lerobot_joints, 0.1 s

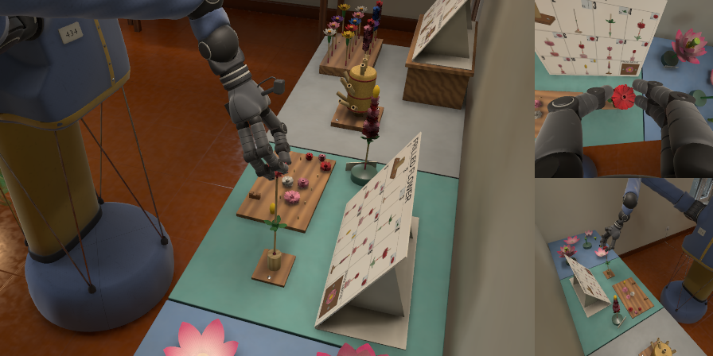R joints 129 41 -124 113 -67 -10 -118, 851 -285 311, 55 -12 -83, 4 -98 17, 33, tips 0 -29 176, 15 23 177, -15 29 178. Torso joints 568. Camera 1182 -1127 981, -31 72 -62, 92 40 1
{"j1.pos": 129.3, "j2.pos": 41.4, "j3.pos": -123.9, "j4.pos": 113.3, "j5.pos": -67.3, "j6.pos": -10.2, "j7.pos": -117.6, "grip.pos": 21, "thumb_x.pos": 0.0, "thumb_y.pos": -29.0, "thumb_z.pos": 176.2, "index_x.pos": 15.2, "index_y.pos": 22.9, "index_z.pos": 176.8, "middle_x.pos": -15.2, "middle_y.pos": 29.3, "middle_z.pos": 178.3, "t1.pos": 567.7}

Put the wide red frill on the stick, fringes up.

{"j1.pos": 129.0, "j2.pos": 41.5, "j3.pos": -124.0, "j4.pos": 113.5, "j5.pos": -67.2, "j6.pos": -10.6, "j7.pos": -117.5, "grip.pos": 12, "thumb_x.pos": 0.0, "thumb_y.pos": -24.8, "thumb_z.pos": 175.1, "index_x.pos": 15.2, "index_y.pos": 23.2, "index_z.pos": 176.4, "middle_x.pos": -15.2, "middle_y.pos": 22.7, "middle_z.pos": 176.9, "t1.pos": 567.7}
